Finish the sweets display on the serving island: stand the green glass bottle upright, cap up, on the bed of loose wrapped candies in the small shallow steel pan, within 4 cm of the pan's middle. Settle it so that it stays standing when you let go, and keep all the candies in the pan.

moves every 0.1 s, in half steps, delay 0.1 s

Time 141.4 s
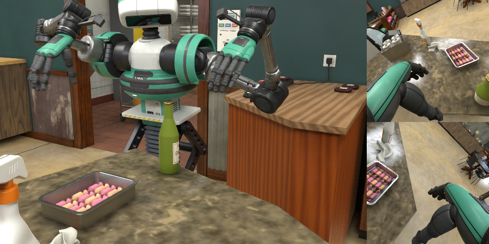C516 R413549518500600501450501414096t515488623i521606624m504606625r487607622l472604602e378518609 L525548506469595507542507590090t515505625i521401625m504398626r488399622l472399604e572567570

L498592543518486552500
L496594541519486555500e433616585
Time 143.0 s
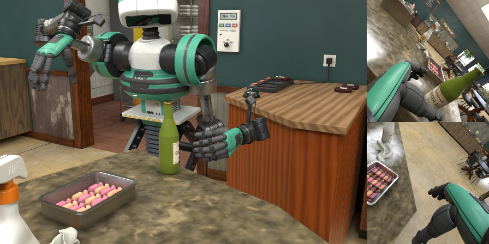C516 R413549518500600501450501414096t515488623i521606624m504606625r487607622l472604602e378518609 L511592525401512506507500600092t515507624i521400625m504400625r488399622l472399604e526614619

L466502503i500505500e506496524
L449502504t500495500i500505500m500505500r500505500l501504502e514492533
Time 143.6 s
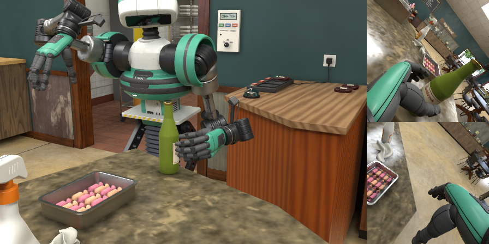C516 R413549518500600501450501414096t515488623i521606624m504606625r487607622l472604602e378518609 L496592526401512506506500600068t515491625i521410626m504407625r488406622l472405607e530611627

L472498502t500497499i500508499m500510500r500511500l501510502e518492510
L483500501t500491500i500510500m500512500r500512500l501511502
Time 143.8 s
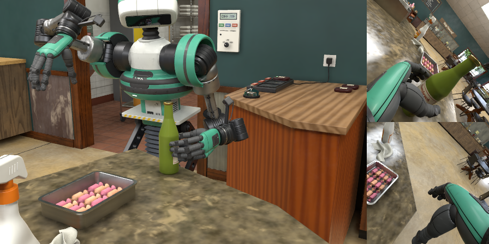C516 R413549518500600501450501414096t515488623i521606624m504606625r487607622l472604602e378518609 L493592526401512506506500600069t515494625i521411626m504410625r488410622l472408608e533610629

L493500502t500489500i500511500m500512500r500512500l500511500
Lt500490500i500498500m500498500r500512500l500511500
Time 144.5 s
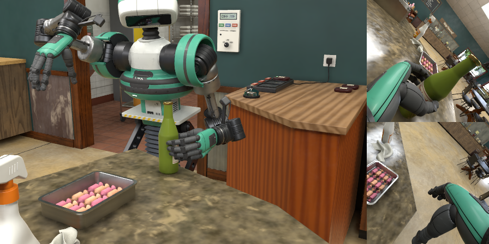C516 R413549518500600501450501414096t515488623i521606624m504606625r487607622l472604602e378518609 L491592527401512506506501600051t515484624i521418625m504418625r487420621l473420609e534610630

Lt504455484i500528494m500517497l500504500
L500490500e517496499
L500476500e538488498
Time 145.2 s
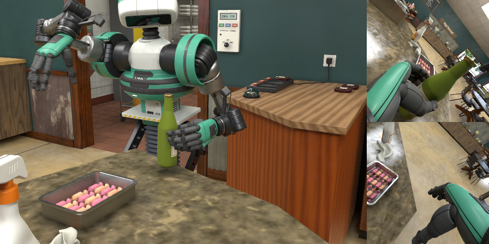C516 R413549518500600501450501414096t515488623i521606624m504606625r487607622l472604602e378518609 L491583526401513506506500600050t513484624i521418625m503419625r488422621l473424609e545606629

L499460502t509455481i500531492m501519495r500506500l500501500
Lt509456482i500531492l500505500
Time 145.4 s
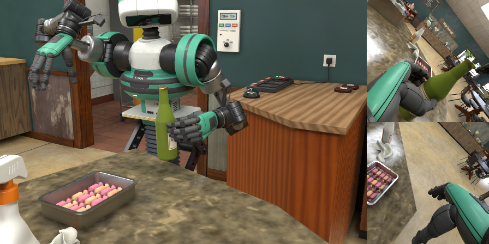C516 R413548518500600501450501414096t515488623i521606624m504606625r487607622l472604602e378518609 L491578526401513506506500600045t513480624i521420625m503421625r488423621l473424609e549604627

hold
hold
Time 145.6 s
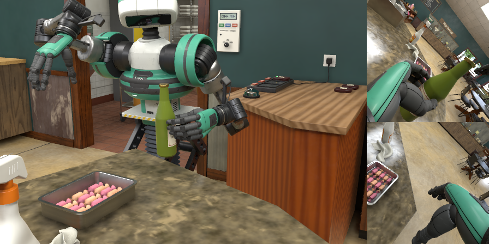C516 R413549518500600501450501414096t515488623i521606624m504606625r487607622l472604602e378518609 L491577526401513506506500600044t514481624i521421625m504422625r488425621l473427609e550604626

L497496497t507454481r500506499
L485492484502494501500
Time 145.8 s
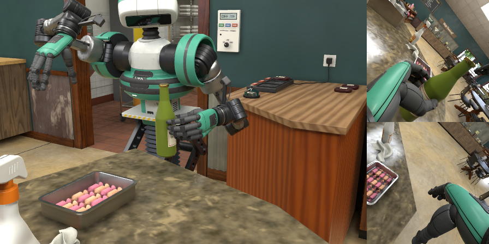C516 R413548518500600501450501414096t515488623i521606624m504606625r487607622l472604602e378518609 L491577526401513506506500600044t514481624i521421625m504422625r488425621l473429609e550604626

L472488468500488500500
L456484450499484502500
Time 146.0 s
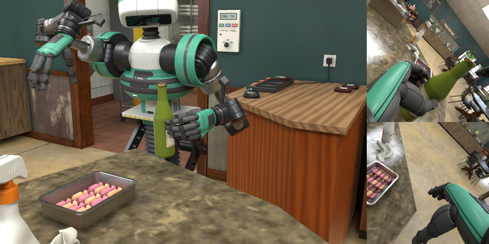C516 R413548518500600501450501414096t515488623i521606624m504606625r487607622l472604602e378518609 L489576524401512503503499600044t514482624i521422625m504423625r488425621l473429609e550604625

L445486438499482502500
L436488427499480502500
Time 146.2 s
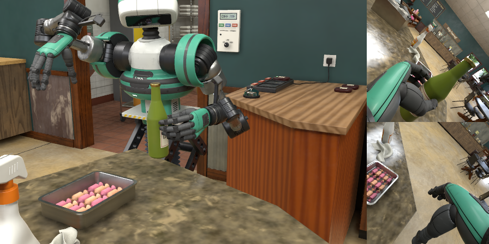C516 R413548518500600501450501414096t515488623i521606624m504606625r487607622l472604602e378518609 L483575516401512496496500600044t514482624i521422625m504423625r488425621l473429609e550606617

L431494420497478500500e450528423
L428496415497478500500t508454482i499529493m501516496r499505500e425532425
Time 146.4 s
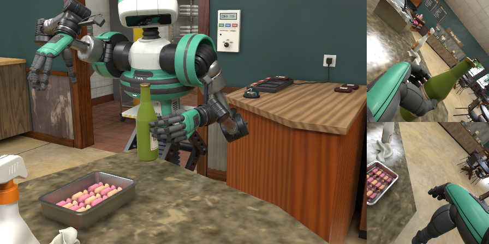C516 R413549518500600501450501414096t515488623i521606624m504606625r487607622l472604602e378518609 L477574509401512490490500600044t514482624i521422625m504423625r488425621l473429609e548607613

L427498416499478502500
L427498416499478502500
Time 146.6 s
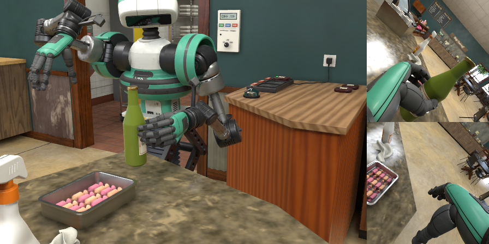C516 R413548518500600501450501414096t515488623i521606624m504606625r487607622l472604602e378518609 L470574500402512482482501598044t515482624i521422626m504423626r487426622l473429609e541610605

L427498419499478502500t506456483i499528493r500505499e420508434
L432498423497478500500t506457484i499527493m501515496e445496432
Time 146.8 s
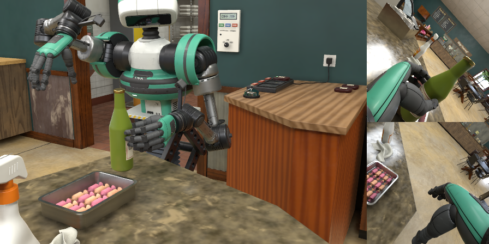C516 R413549518500600501450501414096t515488623i521606624m504606625r487607622l472604602e378518609 L462575490404511475475501597044t516482624i521422626m504423626r487426622l473429609e531613598

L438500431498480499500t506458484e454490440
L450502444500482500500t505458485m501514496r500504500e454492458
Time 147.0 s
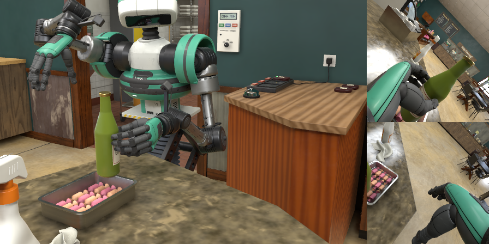C516 R413549518500600501450501414096t515488623i521606624m504606625r487607622l472604602e378518609 L454575480407511466466502594044t516482624i520422626m504423626r487427621l473429609e523612587

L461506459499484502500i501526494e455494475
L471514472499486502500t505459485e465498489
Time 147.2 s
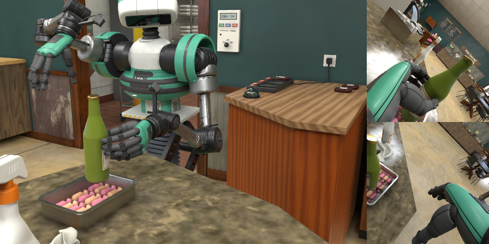C516 R413549518500600501450501414096t515488623i521606624m504606625r487607622l472604602e378518609 L451576476408511462462502593044t516482624i520422626m504423626r487427622l473429609e521611585

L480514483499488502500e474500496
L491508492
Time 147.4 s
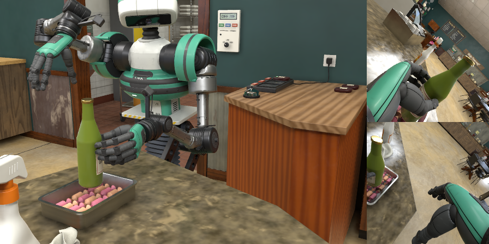C516 R413549518500600501450501414096t515488623i521606624m504606625r487607622l472604602e378518609 L448577473410511458458502591044t516482624i521422626m504423626r487427622l473429609e517611584

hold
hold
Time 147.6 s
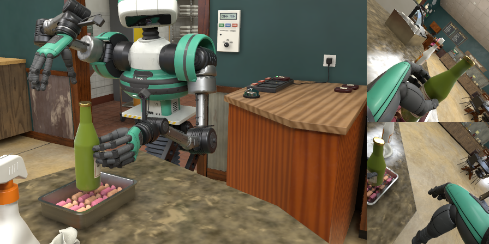C516 R413549518500600501450501414096t515488623i521606624m504606625r487607622l472604602e378518609 L447579472411510456456502590044t516482624i521422626m504423626r487427622l473429609e516611584

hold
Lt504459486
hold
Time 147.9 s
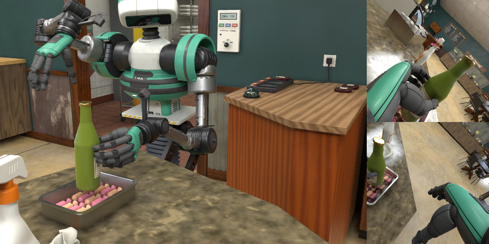C516 R413549518500600501450501414096t515488623i521606624m504606625r487607622l472604602e378518609 L447578472411510456456502590044t516482624i521422626m504423626r487427622l473429609e516611584

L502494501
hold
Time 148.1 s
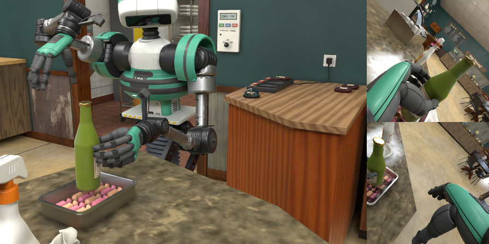C516 R413549518500600501450501414096t515488623i521606624m504606625r487607622l472604602e378518609 L447578472411510456456502590045t515482625i521422626m504423626r486427622l473429609e516611584

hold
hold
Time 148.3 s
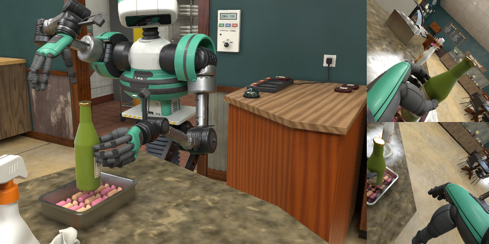C516 R413549518500600501450501414096t515488623i521606624m504606625r487607622l472604602e378518609 L448578472411510456456502590045t515482625i521422626m504423626r486427622l473429609e516611584

L502506501496498499500t505460486i499524494
L502514501493498496500e516500503
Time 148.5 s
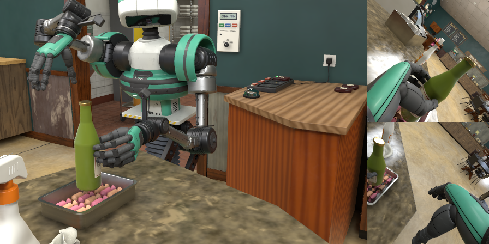C516 R413549518500600501450501414096t515488623i521606624m504606625r487607622l472604602e378518609 L448578472411510456456502590045t515482625i521422626m504423626r486427622l473429609e516611584

L502520501491500495500e524500500
L502518501493502496500t505458485i500526494r501505499e520500498
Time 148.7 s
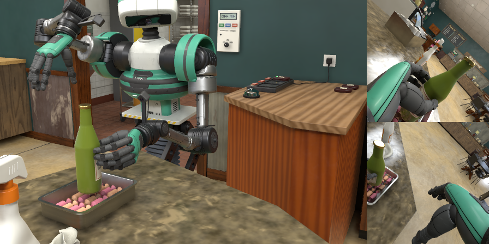C516 R413549518500600501450501414096t515488623i521606624m504606625r487607622l472604602e378518609 L448580472411511455455506589045t515482624i520422626m504423626r486427622l473429609e517611584

L502518501496500499500t505457484m501514495e509500502
L500510500496500499500e503500503
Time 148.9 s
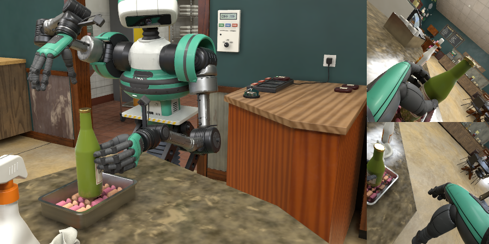C516 R413549518500600501450501414096t515488623i521606624m504606625r487607622l472604602e378518609 L448583472411511455456508589045t515482624i521422626m504423626r487427622l473429609e519611584

L499508502
R500500503 L500508503
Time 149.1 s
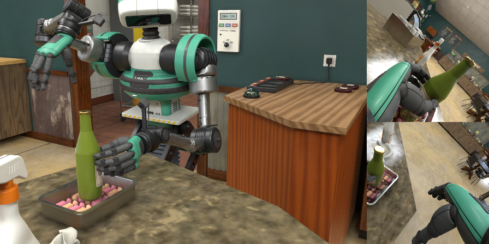C516 R413549518500600501450501414096t515488623i521606624m504606625r487607622l472604602e378518609 L448584471411511455456510589044t515482624i521422626m504424625r487427622l473429609e519611585

L500506503
L502508501
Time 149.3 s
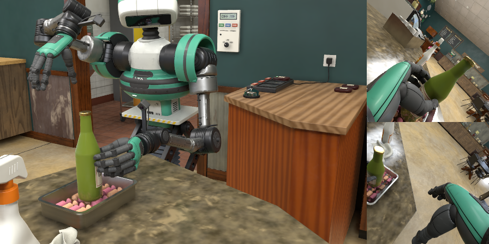C516 R413549518500600501450501414096t515488623i521606624m504606625r487607622l472604602e378518609 L448585472411510455456510589044t516482625i521422626m504424625r487427622l473429609e519611585

hold
hold
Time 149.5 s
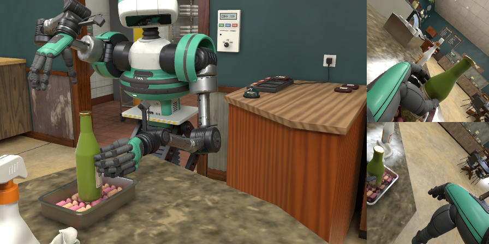C516 R413549518500600501450501414096t515488623i521606624m504606625r487607622l472604602e378518609 L448585472411510455456510589044t517482625i521422626m505424625r487427622l473429609e519611585

hold
L500506500t501477495i499514498m500507498r500502500
Lt499500500i500501500m500501500r500500501
Lt500501500i500499500m500499500r500499500l500499500
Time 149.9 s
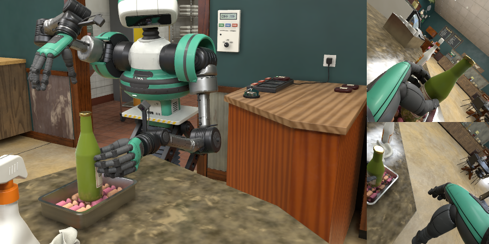C516 R413549518500600501450501414096t515488623i521606624m504606625r487607622l472604602e378518609 L448585472411510455456510589045t517483625i521421626m505423625r487427622l473429609e519611585

Lt500501500i500498500m500498500r500498500l500498500
Lt500501500i500498500m500498500r500497499l500497500
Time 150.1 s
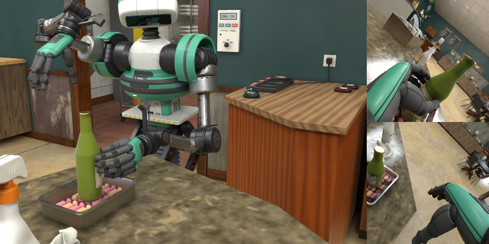C516 R413549518500600501450501414096t515488623i521606624m504606625r487607622l472604602e378518609 L448585472411510455456510589049t517485625i521420626m505422625r487426622l473429609e519611585

Lt499502500i500498500m500497500r500497500l500496500
Lt499509499i500493500m500492500r500492500l500487500
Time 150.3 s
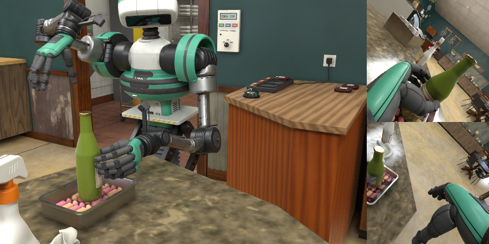C516 R413549518500600501450501414096t515488623i521606624m504606625r487607622l472604602e378518609 L448586472411511455456510589050t517486625i521419626m505421625r487424622l473427609e519611585

Lt498512499i500488499m500488500r500487500l500486500
Lt499511500i500488500m500488500r500487500l501488499
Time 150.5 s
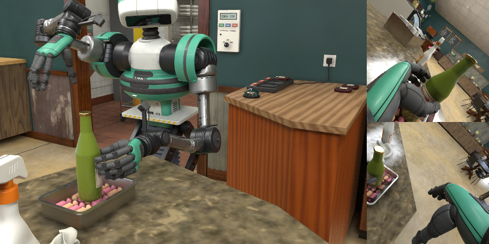C516 R413549518500600501450501414096t515488623i521606624m504606625r487607622l472604602e378518609 L448586472411511455456510589060t517491624i521415626m505416626r487419622l472418610e519611585

Lt499505500i500495500m500494500
Li500501500m499499500l500495498
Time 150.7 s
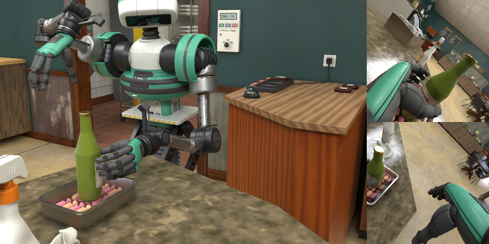C516 R413549518500600501450501414096t515488623i521606624m504606625r487607622l472604602e378518609 L448586472411511455456510589076t516498624i522406626m505408626r487410622l473410609e519611585

hold
L506498505t500507500i500494500m500494500r500492500l499492497
L517496511t500512499i500488499m500488499r500489500l499487494
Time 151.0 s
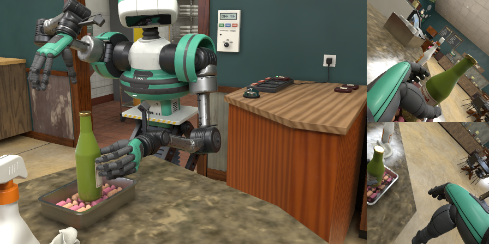C516 R413549518500600501450501414096t515488623i521606624m504606625r487607622l472604602e378518609 L448586472411511455456510589075t515498624i521408626m504408626r487409622l473410609e519611585

L534492521t500512499i500489499m500487500r500487499
L553486530i499494499m500492500l499493496
